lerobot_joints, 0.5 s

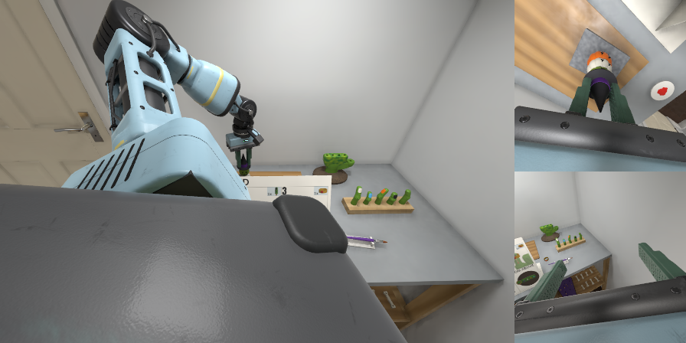R joints 85 44 -20 137 -110 81 19, 434 -141 506, 70 64 -31, 71 -66 23, 110. L joints 43 125 -65 103 -60 52 -103, 206 667 189, -2 0 -100, -98 -19 2, 28. Torso joints 458. Head 75 38. Camera 103 83 607, 20 76 -62, 97 -26 0
{"right_j1.pos": 85.2, "right_j2.pos": 43.7, "right_j3.pos": -20.5, "right_j4.pos": 137.3, "right_j5.pos": -109.9, "right_j6.pos": 80.6, "right_j7.pos": 19.2, "right_grip.pos": 100, "left_j1.pos": 42.9, "left_j2.pos": 124.8, "left_j3.pos": -64.6, "left_j4.pos": 102.7, "left_j5.pos": -60.2, "left_j6.pos": 52.5, "left_j7.pos": -102.8, "left_grip.pos": 25, "t1.pos": 458.0, "pan.pos": 75.1, "tilt.pos": 38.0}

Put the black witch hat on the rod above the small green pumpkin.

{"right_j1.pos": 85.4, "right_j2.pos": 43.5, "right_j3.pos": -20.7, "right_j4.pos": 137.2, "right_j5.pos": -110.1, "right_j6.pos": 80.7, "right_j7.pos": 19.3, "right_grip.pos": 100, "left_j1.pos": 51.5, "left_j2.pos": 122.3, "left_j3.pos": -67.6, "left_j4.pos": 102.4, "left_j5.pos": -66.0, "left_j6.pos": 57.1, "left_j7.pos": -149.5, "left_grip.pos": 14, "t1.pos": 457.9, "pan.pos": 75.0, "tilt.pos": 38.0}
